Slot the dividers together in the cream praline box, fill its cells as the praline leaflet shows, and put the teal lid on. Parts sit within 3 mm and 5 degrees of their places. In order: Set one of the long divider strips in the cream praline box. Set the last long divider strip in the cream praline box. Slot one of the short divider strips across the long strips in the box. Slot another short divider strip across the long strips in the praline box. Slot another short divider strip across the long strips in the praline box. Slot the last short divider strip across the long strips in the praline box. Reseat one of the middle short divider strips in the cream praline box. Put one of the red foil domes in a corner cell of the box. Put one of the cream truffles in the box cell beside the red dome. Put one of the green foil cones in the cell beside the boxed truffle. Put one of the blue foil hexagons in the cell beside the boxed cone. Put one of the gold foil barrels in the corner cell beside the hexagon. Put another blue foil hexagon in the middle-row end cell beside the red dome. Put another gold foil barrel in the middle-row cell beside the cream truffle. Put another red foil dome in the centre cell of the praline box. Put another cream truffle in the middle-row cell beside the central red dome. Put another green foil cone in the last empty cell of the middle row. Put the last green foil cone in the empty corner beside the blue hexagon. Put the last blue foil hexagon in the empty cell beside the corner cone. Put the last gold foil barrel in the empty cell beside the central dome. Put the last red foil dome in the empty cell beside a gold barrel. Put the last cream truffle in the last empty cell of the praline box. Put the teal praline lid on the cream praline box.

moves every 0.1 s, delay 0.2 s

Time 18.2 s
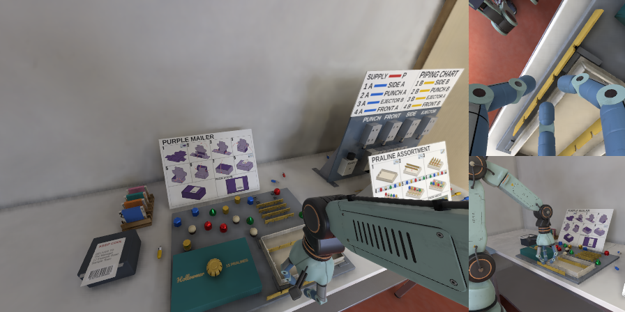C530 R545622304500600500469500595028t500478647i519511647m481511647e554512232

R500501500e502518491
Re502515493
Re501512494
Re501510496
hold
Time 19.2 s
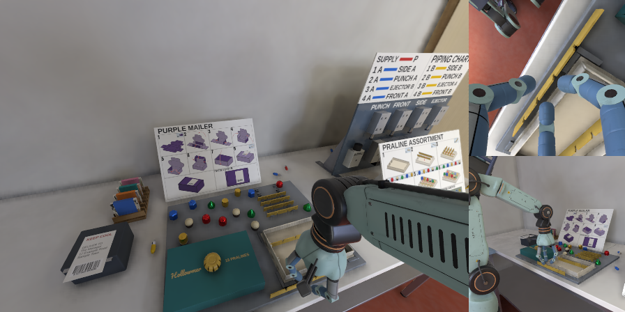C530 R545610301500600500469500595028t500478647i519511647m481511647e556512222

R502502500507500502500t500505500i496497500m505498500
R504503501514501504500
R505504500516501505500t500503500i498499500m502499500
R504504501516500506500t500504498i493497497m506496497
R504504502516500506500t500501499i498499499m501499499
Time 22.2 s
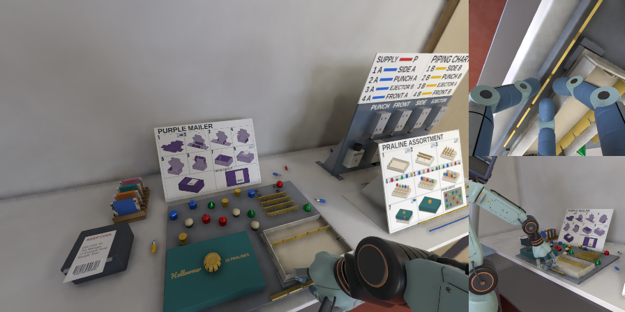C530 R547617302489593536473462589014t500485646i513507647m487508647e552513206

Rt500505500i495497500m505497500
Ri495497500m505497500
Rt500499500i499499499m506497499
Rt500505498i494496496m506496496
Rt500512494i487491491m513492491
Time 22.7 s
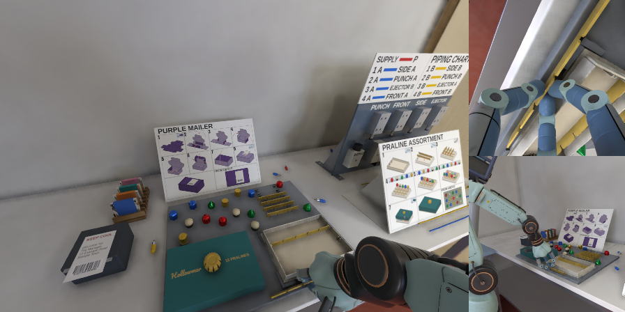C530 R547617302489593536473462589003t500489647i507505648m493505648e552514205

Rt500518490i480488485m518489486
Ri480488485m517488486
Rm519488486
Rt500516491i480488486
hold
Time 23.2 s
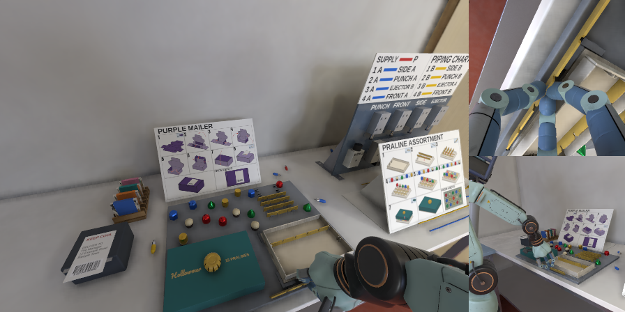C530 R547617302489593536473462589000t500491646i506504646m495504646e552513206

hold
R501498500
R500495500499500499500
R499493500494500498500
R500492501489499496500
R500491502485500495500
R500491502483500495500
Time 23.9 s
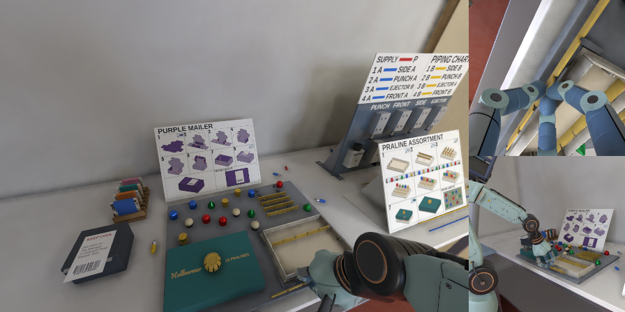C530 R547615302491595530472468591000t500491646i506504646m495504646e553513208

R500493502482500495500
R500494502484500495500
R500496502490500496500
hold
hold
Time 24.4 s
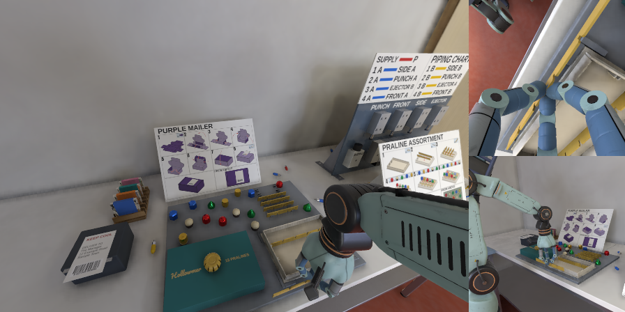C530 R547611302500600502471498596000t500491646i505504646m495504646e555512222

hold
hold
hold
R500494500
R500487502
R504486511
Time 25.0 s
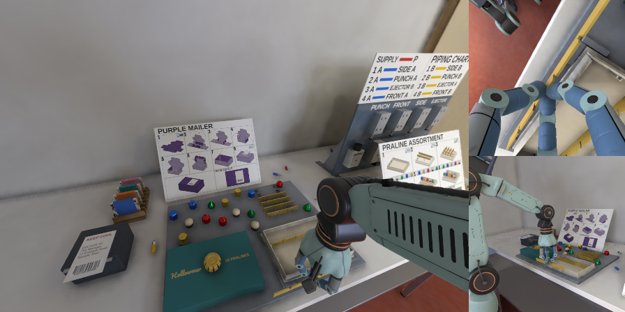C530 R548611302500600500471500596000t500491646i505504646m495504646e555512223

R508489523
R512495534
R514501539
R513506535500501500500
R509508525
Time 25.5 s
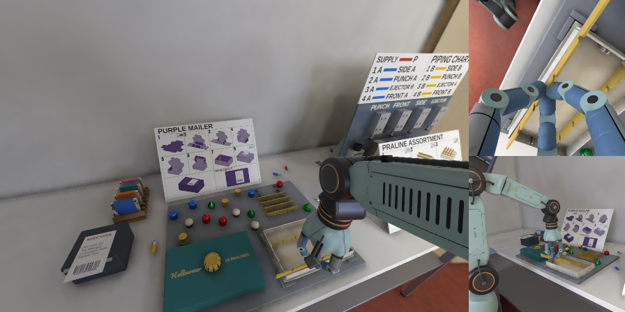C530 R552606313500600500471500596000t500491646i505504646m495504646e553513234

R506509516
R503508508
R501505503
hold
hold
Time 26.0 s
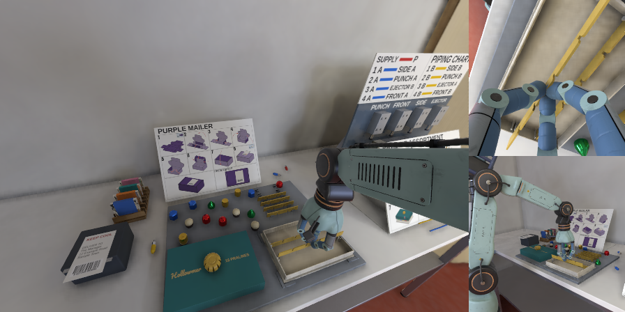C530 R555610323500600500471500596000t500491646i505504646m495504646e553514243

hold
R501502500500500501500
R501503500499500502500
R501506499
R500509499
R500510500
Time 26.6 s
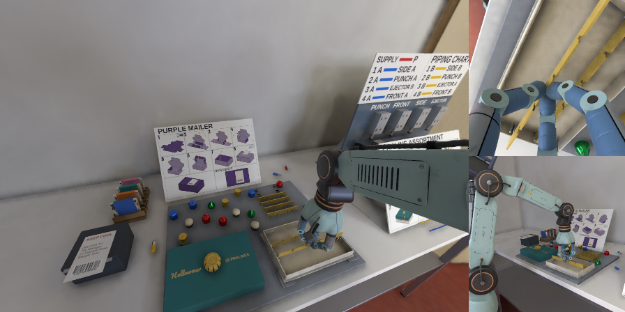C530 R556611323498600499471500596000t500491646i505504646m495504646e553514244

R500510500
R500508500
R499506500
hold
R500501500
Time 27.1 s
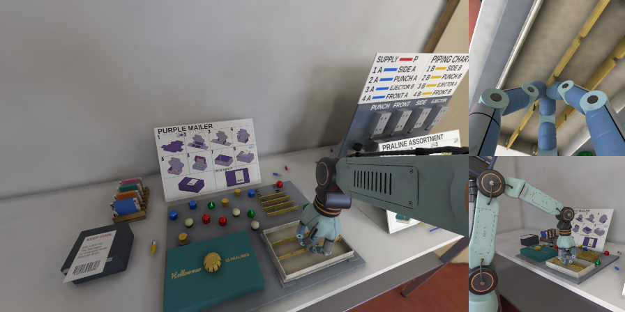C530 R556616323498600499471500596000t500491646i505504646m495504646e553515246

hold
hold
Rt500508496i490494494m510494494
Rt500501500i499500500m501500500
Rt500498500i502501500m498501500
Rt500496500i503502500m497502500
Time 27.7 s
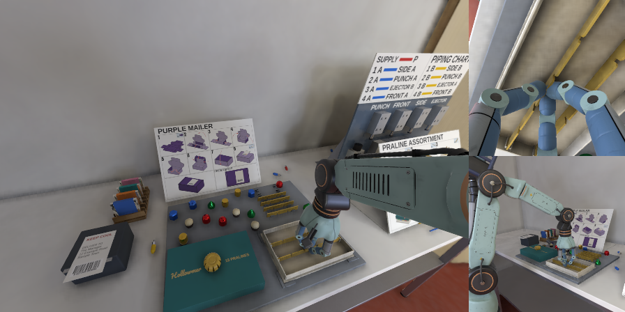C530 R556616323498600499471500596001t500490647i506505647m494505647e553515246

Rt500493499i506503499m494503499
Rt500493500i506503500m494502500
Rt500497500i505502500
hold
hold
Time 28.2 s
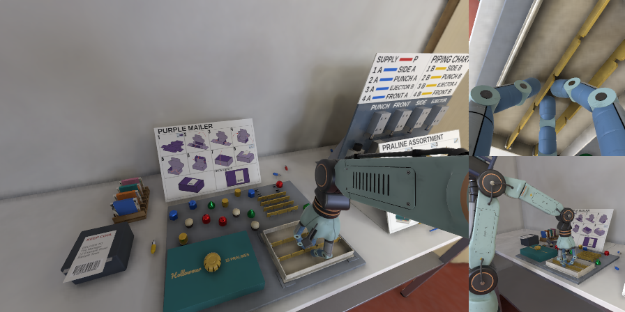C530 R556616323498600499471500596015t500483647i512508647m488508646e553515246

Rt500501500
Rm499500500
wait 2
R500492500501500499500t500494500i505503500m495503500
R499484503
R495482515500500499500i505502500
R492484529
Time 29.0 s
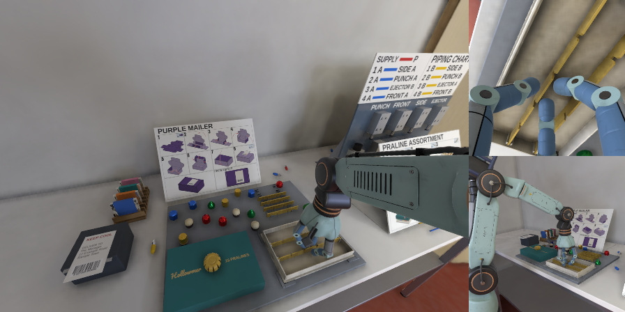C530 R555613324499600500471499596023t500480647i516510646m483509647e553515244

R489489542m499501500
R486494548500499500500
R485499550
R485502549
R488505540501500500500
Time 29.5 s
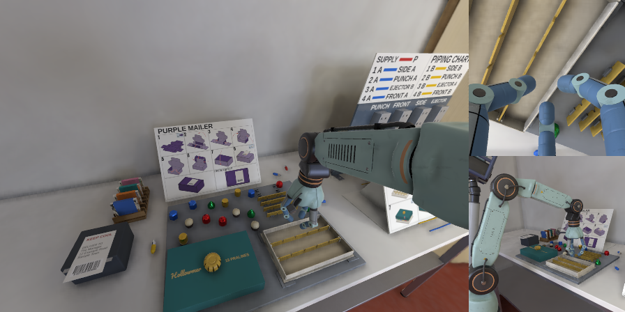C530 R549607345500600499471501596027t500478647i519511647m481511647e552521262

R492506529
R495507518
R497508511
R499505505
R500501502
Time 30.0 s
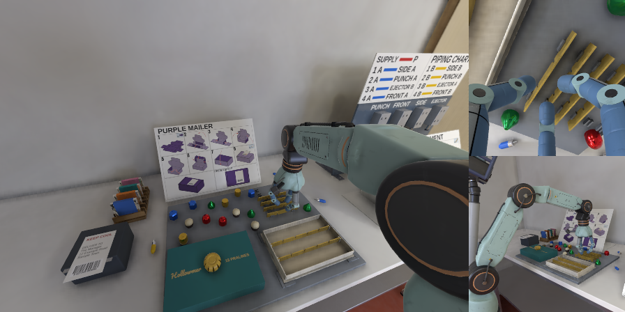C530 R545611360500600500471500596028t500478647i519511647m481511647e550528275

hold
hold
R500505497t500505500i496498500m504497500
R499509495
R499510496t500505500i496498500m504497500
R500510499t500505500i495498500m505497500
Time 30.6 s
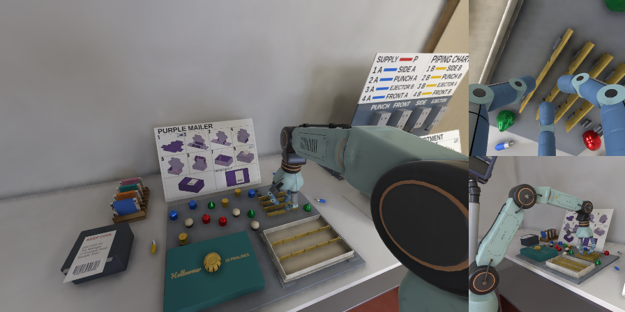C530 R545613360500600500471500596024t500480647i518510647m483510647e550528275

R500509500t500505500i496498500m505498500
R500505500t500505500i496497500m505498500
R500502500t500505500i495497500m505497500
Rt500505500m505497500
Rt500505500i495497500m505497500
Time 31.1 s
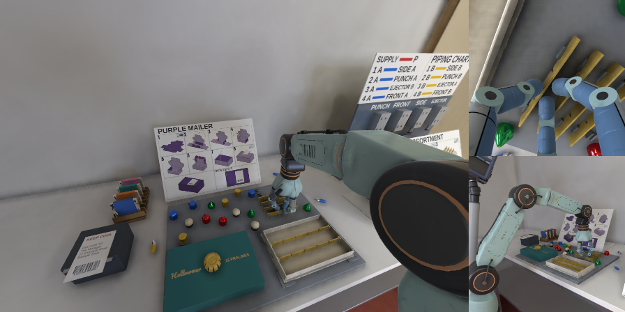C530 R545617359500600500471500596009t500488647i512507647m489506647e550529276

Rt500500499i495497499m501499499
R500499500t500499499i495496499
R500493500t500506497i495496497m506495496
R500487499500499500500t500514494i490493493m514491492
R500485497500495500500t500519491i483490488m520488487
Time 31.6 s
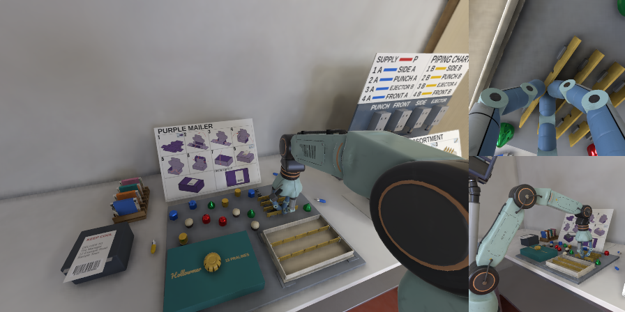C530 R545616359500600500471500596004t500488647i507504647m492505647e550529275

R499487494500490500500t500519490i482488486m520487486
R498490491500485500500
R498491488500482500500t500517490
R498492487500481500500
R497494486499482500500
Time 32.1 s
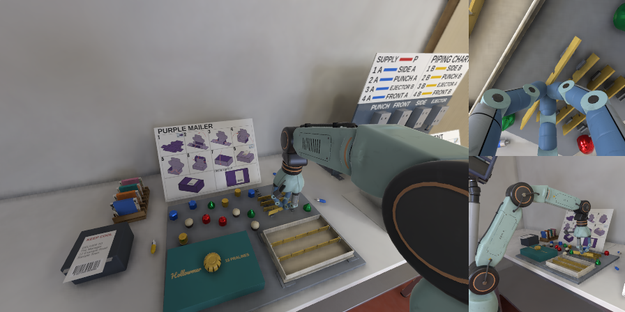C530 R544609356500600500454500589000t500492647i506505646m495505646e550525271

R497496486499482500500
R497496485500481500500
R498497485500481500500
R498498485500482500500m518486486
R497499485499482500500
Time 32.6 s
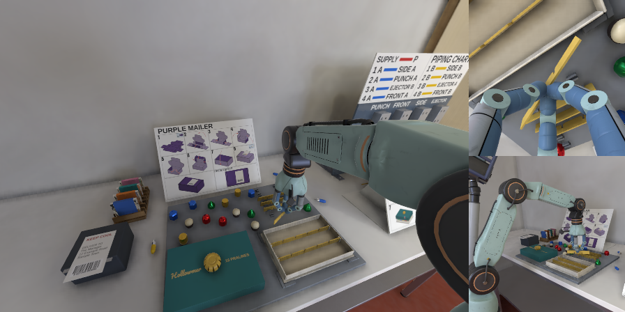C530 R543606348500600500427500568000t500492647i506504646m495505646e551521263

R497499485499481500500
R497499485500481501500
R497499485500482501500
R498500485500482500500
R498501485500481500500i483487486m517486487
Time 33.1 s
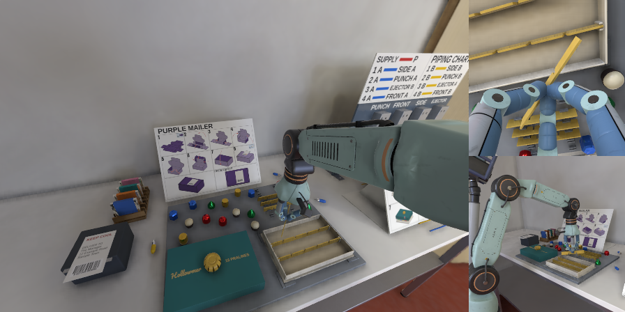C530 R541606340500600500408500539000t500492647i506504646m495504646e551518256

R497501485500482500500
R497501485499482500500
R497501485499481500500
R498502486500482500500
R498502486500482500500
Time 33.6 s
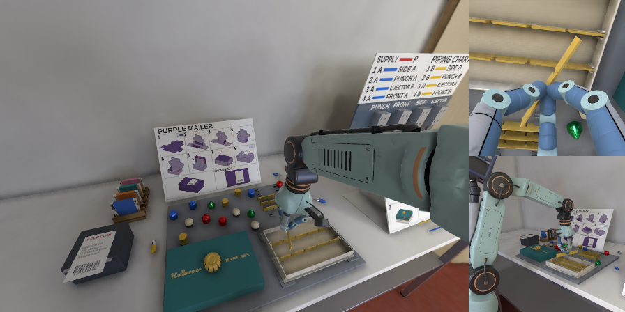C530 R540606332500600500400500505000t500492647i506504646m495504646e552516250

R497502486500484500500
R498503488500487500500
R499502491500490500500i484486487m516485487
R499504493500493500500
R499504494500496500500
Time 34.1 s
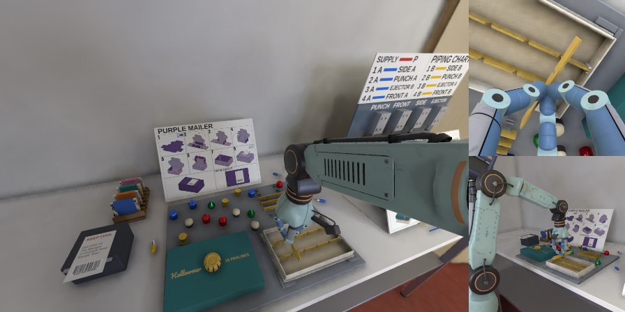C530 R539608325500600500403500475000t500492647i506504646m495504646e553515244

R499503496
hold
hold
hold
R500501501
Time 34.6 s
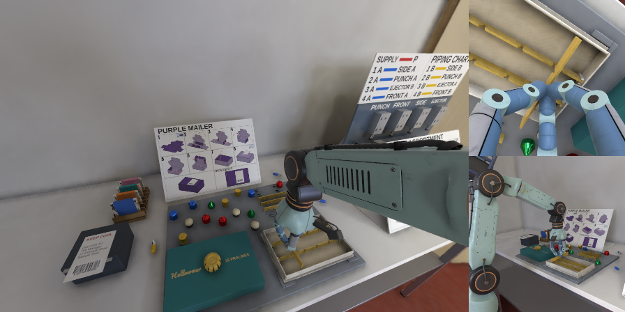C530 R538609323500600500405500470000t500491647i506504646m494504646e553514243

R500503501500501500500
R501507500
R501509500
R500510500
R500510500
R500508500
